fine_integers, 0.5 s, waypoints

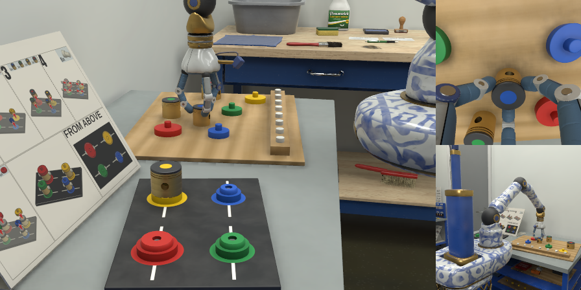R 585 -75 51, -1 0 -100, 51 86 -1, 37, tips 0 -26 146, 23 13 146, -23 13 146. Base. Camera 314 1125 399, 18 -92 -34, -98 -19 0
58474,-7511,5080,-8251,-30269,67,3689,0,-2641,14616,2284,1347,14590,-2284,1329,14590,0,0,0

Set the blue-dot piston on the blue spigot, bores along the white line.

58351,-7322,6671,-7785,-30387,62,2189,0,-1824,14315,1159,647,14194,-1272,721,14186,1,15,0
